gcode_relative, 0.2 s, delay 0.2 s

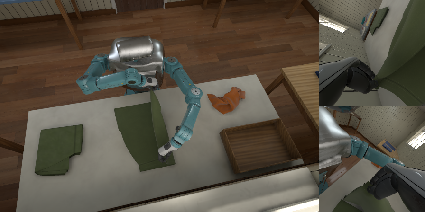R 358 114 255, -8 -2 -100, -25 97 0, 0, tips 13 45 121, 17 59 125, 4 57 125. L 764 221 148, 40 10 -91, -35 94 -5, 0, tips 16 -42 123, 21 -57 125, 4 -54 124. Base. Camera 958 165 1208, -45 1 -89, -4 100 3

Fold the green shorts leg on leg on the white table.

T1 G91 G1 X4.5 Y-16.9 Z-7.8
T2 G91 G1 X2.4 Y-8.5 Z-2.0 A0.0 B-0.5 C0.0 S0.0
